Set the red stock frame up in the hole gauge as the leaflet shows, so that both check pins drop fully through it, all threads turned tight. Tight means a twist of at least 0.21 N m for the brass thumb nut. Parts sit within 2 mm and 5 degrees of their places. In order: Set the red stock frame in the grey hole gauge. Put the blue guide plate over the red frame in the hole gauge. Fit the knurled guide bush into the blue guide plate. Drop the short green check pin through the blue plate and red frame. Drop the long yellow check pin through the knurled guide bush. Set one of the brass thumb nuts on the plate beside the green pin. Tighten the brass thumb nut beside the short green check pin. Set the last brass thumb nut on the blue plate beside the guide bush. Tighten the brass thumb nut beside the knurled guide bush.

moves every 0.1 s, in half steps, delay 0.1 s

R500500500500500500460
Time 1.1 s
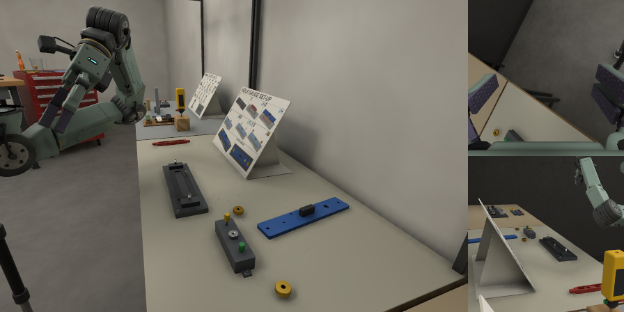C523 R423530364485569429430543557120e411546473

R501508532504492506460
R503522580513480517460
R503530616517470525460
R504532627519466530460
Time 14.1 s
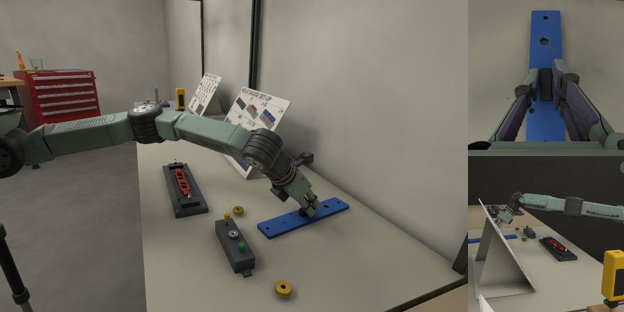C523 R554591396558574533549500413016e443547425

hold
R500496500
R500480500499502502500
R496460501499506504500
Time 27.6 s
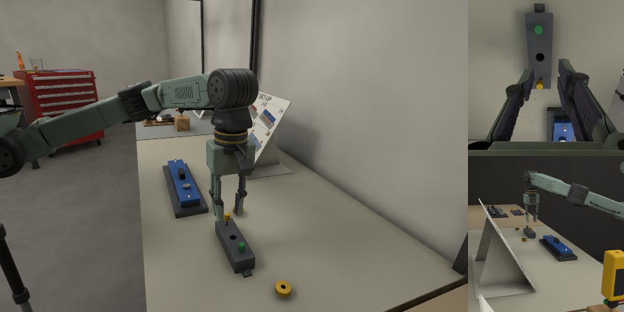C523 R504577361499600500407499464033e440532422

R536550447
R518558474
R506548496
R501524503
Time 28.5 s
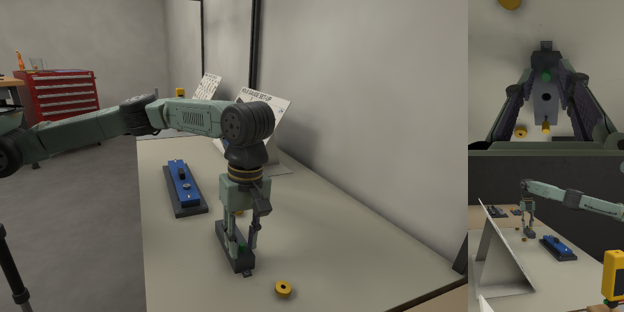C523 R508588354500600500407500464033e443538416

hold
hold
hold
hold
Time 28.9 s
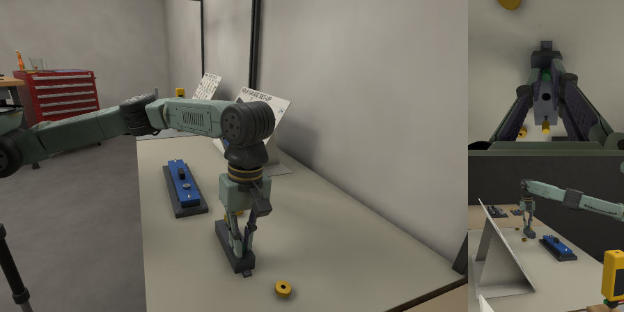C523 R508588354500600500407500464011e443538415

hold
hold
R500492500
R500476500
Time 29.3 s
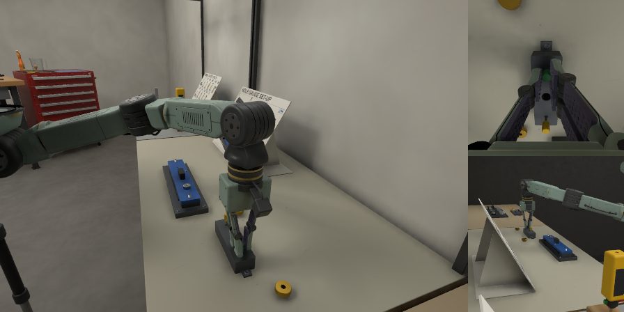C523 R508587354500600500407500464010e443538415

R500462500
R500458500
R497454508
R488444521
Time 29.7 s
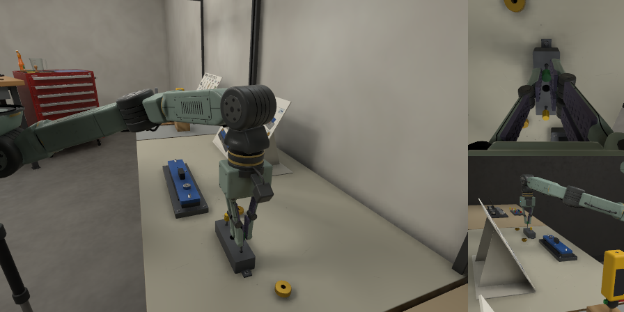C523 R508579354500600500406500465010e442534414

R478440545
R463450568
R455464586
R450476593
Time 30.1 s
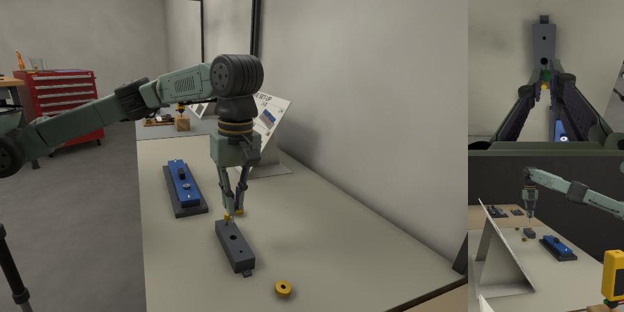C523 R501568367501600500407500464010e437528427

R447482596
R447488594
R447492594
R449494594
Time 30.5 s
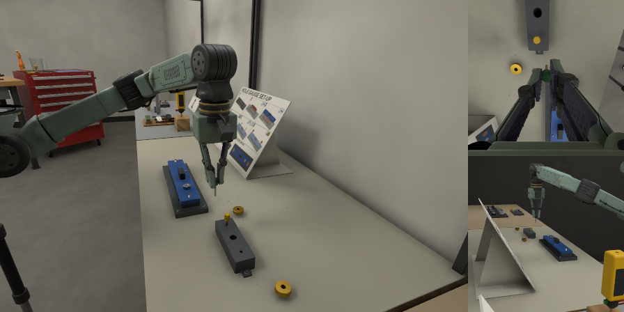C523 R490565387501600500407501464010e426526448

R447496594
R447500596
R447502596
R449504596
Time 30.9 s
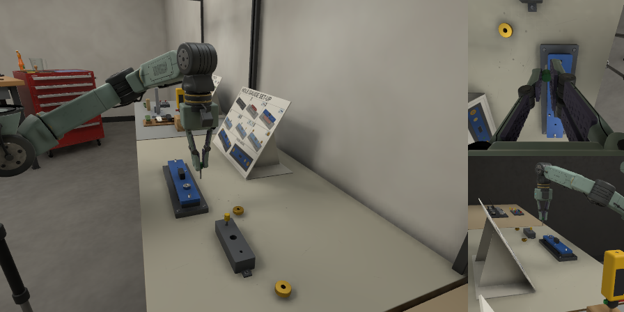C523 R479565406501600500407501464010e413526464

R447506596501500503500
R447508594
R447510594
R449512594
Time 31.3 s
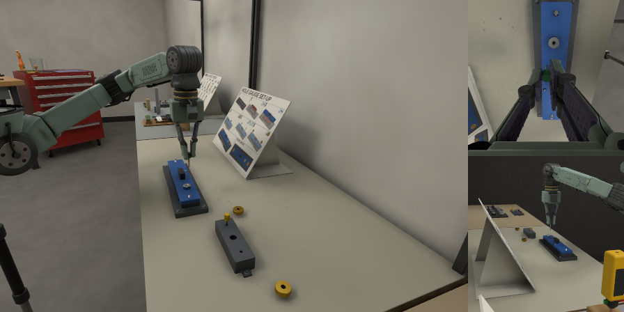C523 R468566426500600500407500464010e397529476

R449518594e417514543
R451526591e414502533
R455536578e424508528
R467546556
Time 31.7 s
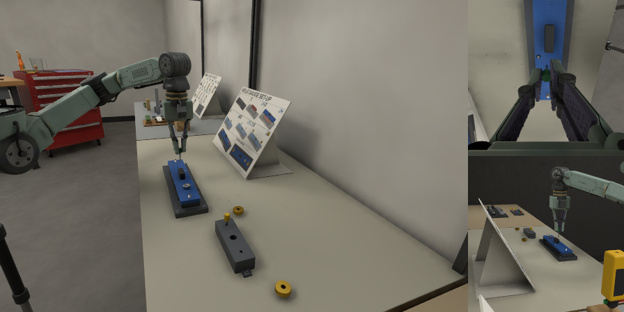C523 R458571445500600500407500464010e380532484

R481542536
hold
hold
hold
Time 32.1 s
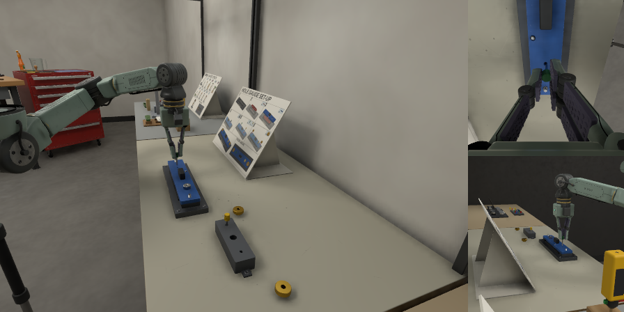C523 R456576450500600500407500464010e376535486

R500500500
R500502500
R501504503498500499500
R501508503496500499500
R501512503
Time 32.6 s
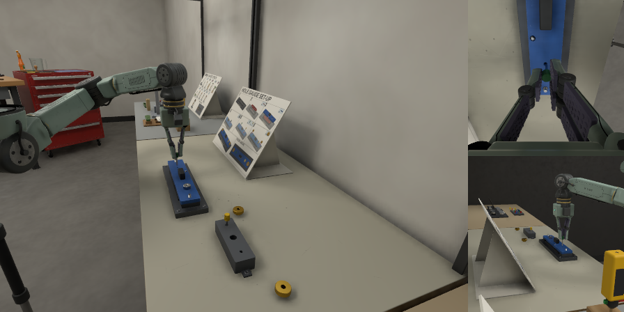C523 R456577450500600499407500464010e375536487

R500514500499500497500
R500516500
R500518500498500499500
R500522500
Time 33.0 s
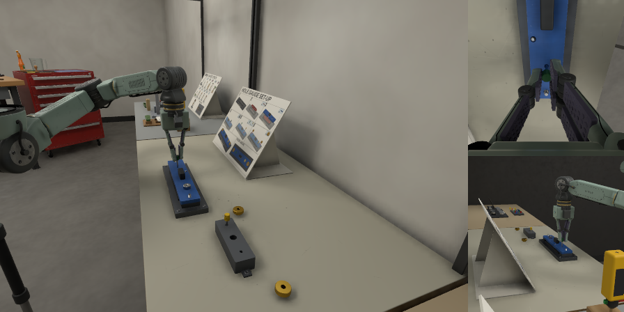C523 R456580450501600498407501464010e375538487

R500524500
R500524500
R500522500
R500514500
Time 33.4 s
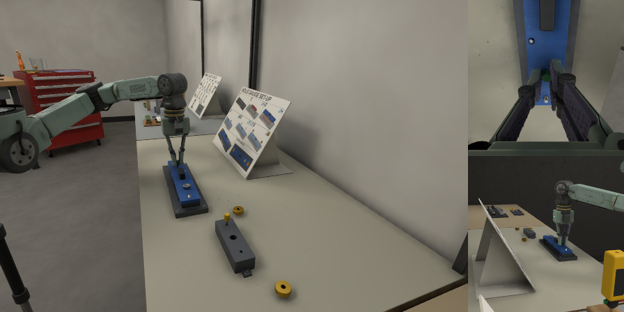C523 R456585450501600498407500464010e375540488

hold
R500502500
hold
R500502500500500500516
hold
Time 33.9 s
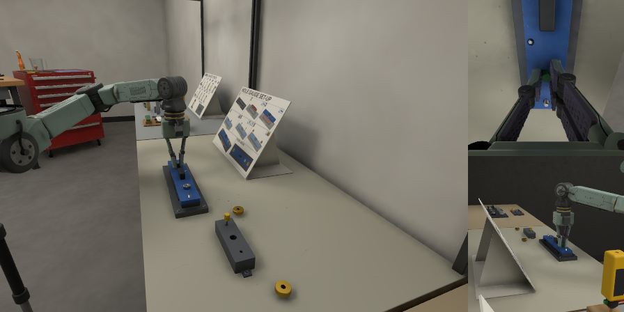C523 R456586450501600498407500464010e374541488

hold
hold
hold
hold
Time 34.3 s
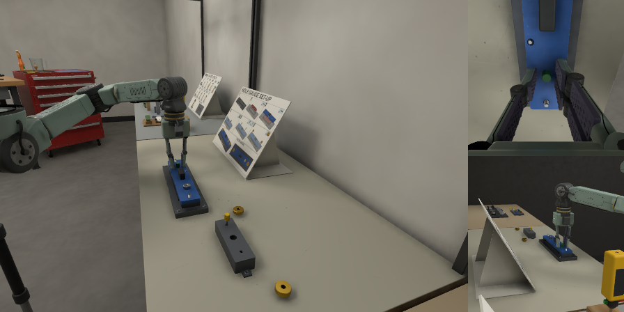C523 R456586450501600498407500464026e374541488

R500496500
R500478500
R504460495
R516448474
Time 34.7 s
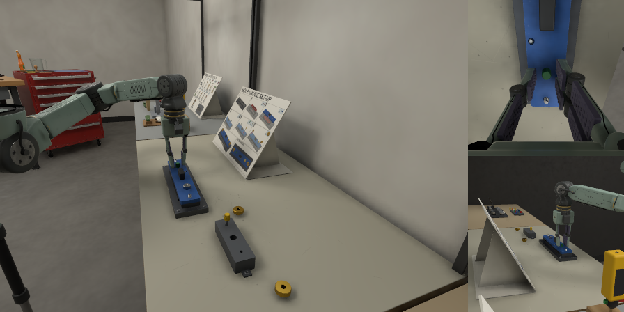C523 R456582450501600498407500464026e375539488

R531446449
R544456424502500501500
R552470413
R554482409
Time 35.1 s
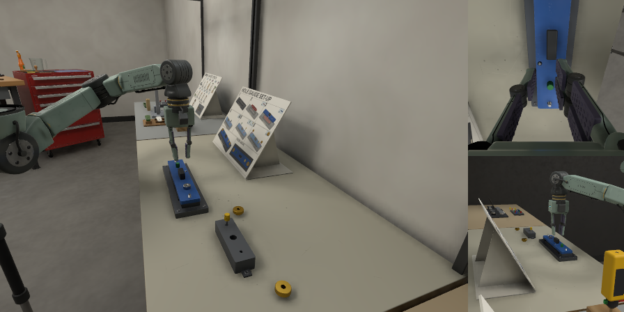C523 R464573436501600498407500464026e388531481

R557486406500500500500
R558490404
R558494404
R556498403
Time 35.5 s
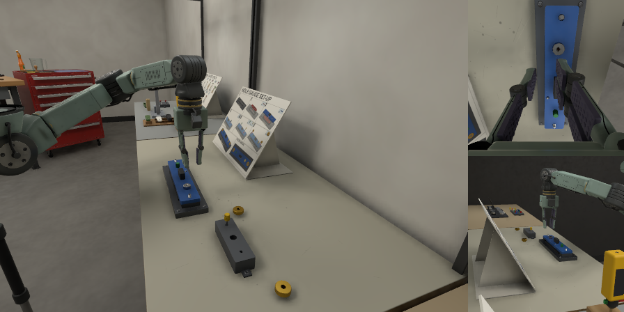C523 R477571415500600499407500464026e406527470

R554502407
R555504405501500498500
R558506404
R557510406502500501500
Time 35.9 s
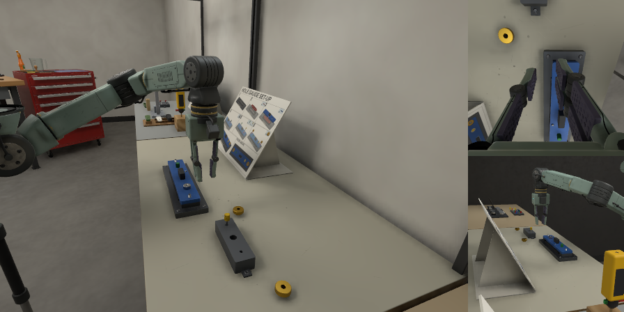C523 R488571395500600499407500464026e422526455

R556518408
R552532414
R544544424
R526554456
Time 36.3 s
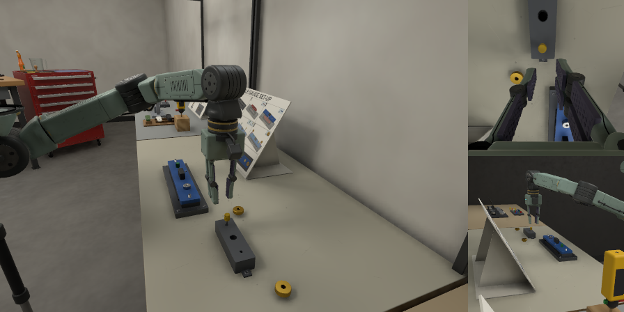C523 R499577377499600500407499464026e434530438

R510556484
R502540501
hold
hold
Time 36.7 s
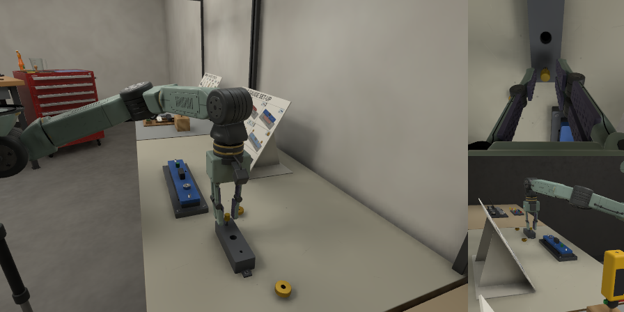C523 R500585375499600500407499464026e435533437

hold
R499500502500500500474
hold
hold
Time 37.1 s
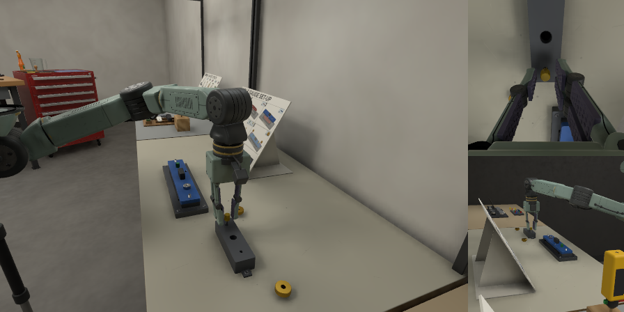C523 R500585375500600500407499464020e435533438

hold
hold
hold
hold
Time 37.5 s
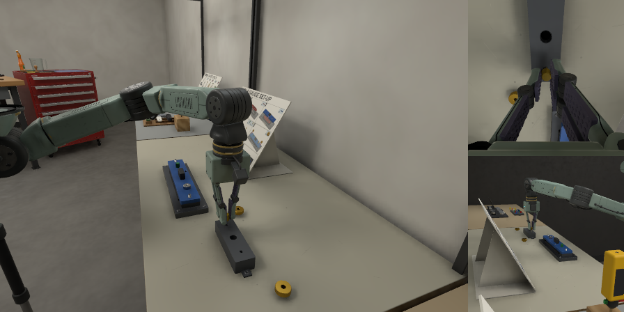C523 R500585375500600500407499464011e435533438

hold
R500490500
R500474500
R500460500
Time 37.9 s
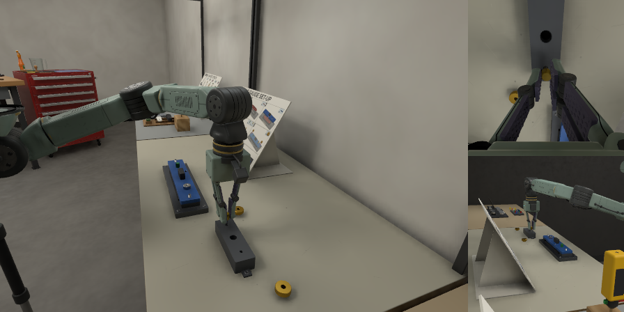C523 R500582375499600500407499464011e435532437

R500456500
R493450508
R480442527
R462446552
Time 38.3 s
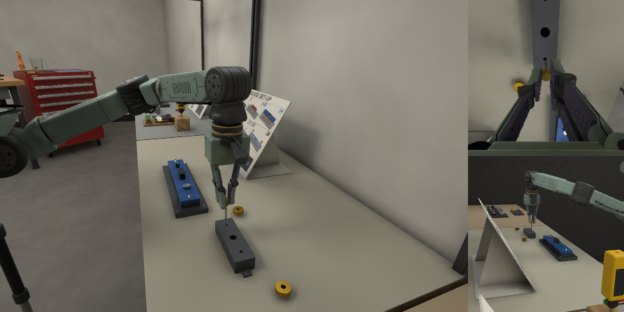C523 R498572377500600500407500464011e433527438

R444458573500500500500
R433478587
R429490591
R428500593
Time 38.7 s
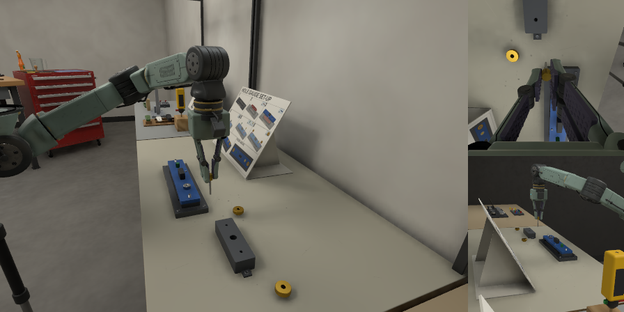C523 R485566395501600500407501464011e420523455

R430508590
R438518580
R449530565
R466530543
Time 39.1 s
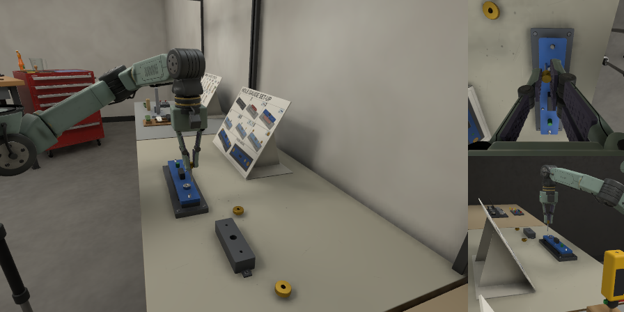C523 R472569411501600500407501464011e405526470

R485516518
hold
hold
R501504498
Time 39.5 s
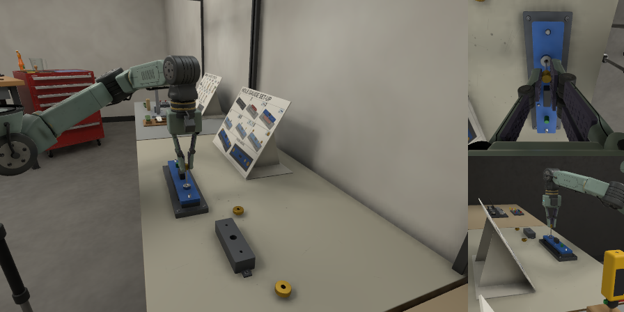C523 R470571414500600500407500464011e403527472

R501508498
R501512498
R501514498
R500516500
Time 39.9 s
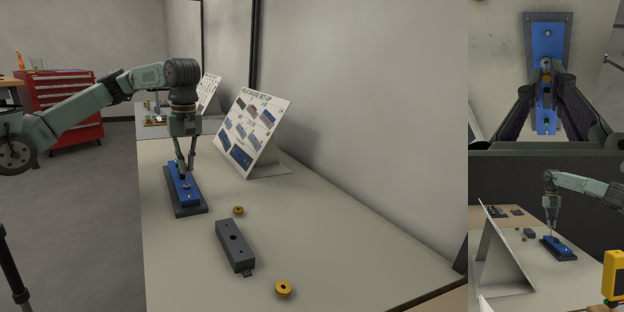C523 R470573413500600500407500464011e404528472

R500520500
R500522500
R500524500
R500524500
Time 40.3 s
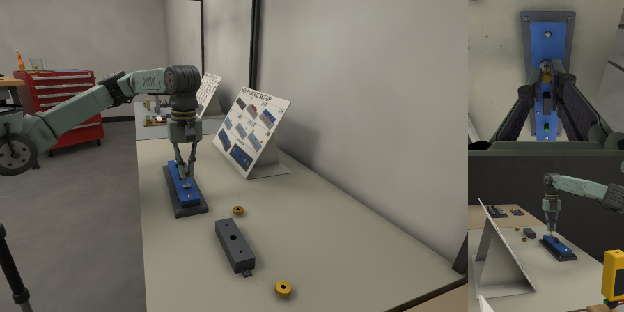C523 R470578413500600500407500464011e404530473

R500524500
R500524500
R500522500
R500514500
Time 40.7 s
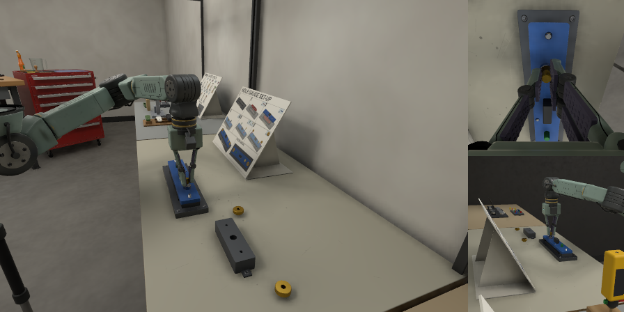C523 R471583413500600500407500464011e404532473

hold
hold
R500502500500500500537
hold
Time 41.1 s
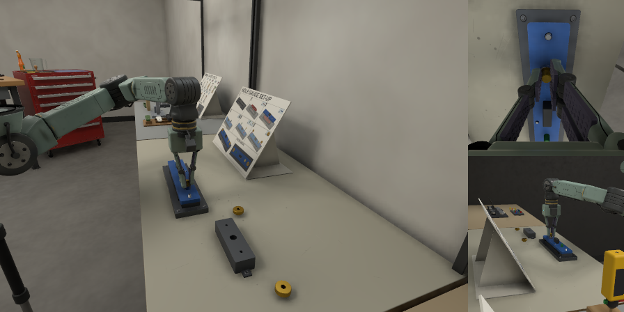C523 R470583413500600500407500464012e404532473

hold
hold
hold
hold
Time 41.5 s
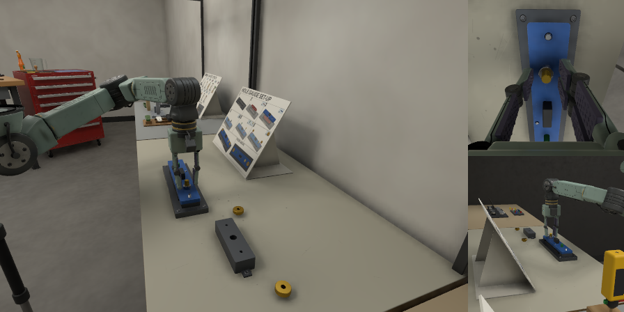C523 R470584413500600500407500464044e404532474

hold
hold
R500490500
R500472500
R513462494498488493500
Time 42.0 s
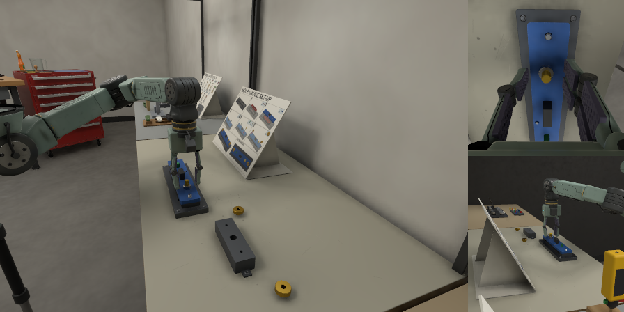C523 R471582413500600500407500464048e404531473

R536466483498470482500
R553476476496454475500e507484487
R561486473494446470500e517512493
R561496471489444466500e516520497
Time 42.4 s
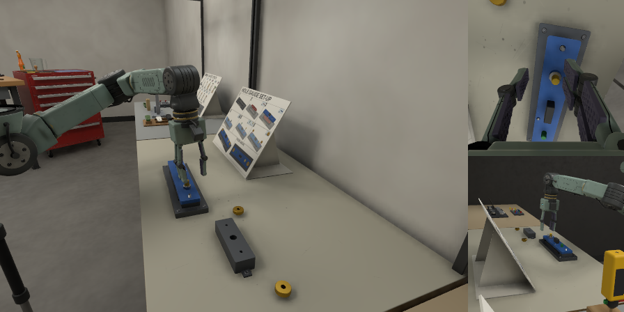C523 R478576410513599499419510443048e406529471

R561500471485444465500e509512499
R556504473482446466500
R556508473480446467500
R556516473475450468500
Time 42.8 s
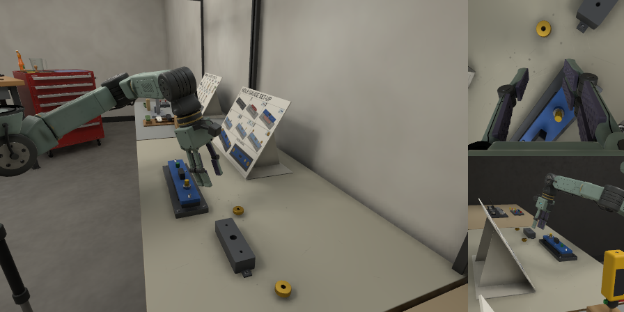C523 R491576404537593499452518414048e408530470

R556524473473450467500
R548534479472454467500
R536548483472460471500
R520542490478472479500
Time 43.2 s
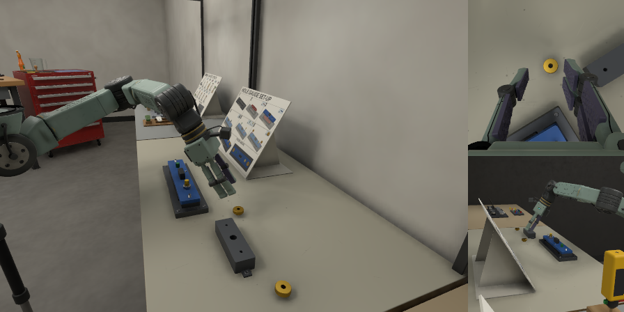C523 R502581399557582498488507401048e410535470

R508524494489486490500
hold
hold
hold
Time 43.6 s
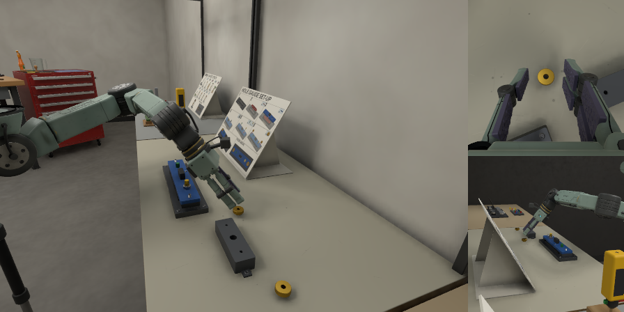C523 R504586398563578498498500400048e411538471

hold
R504520499500502500492
R511540500
R515542501
R510530501
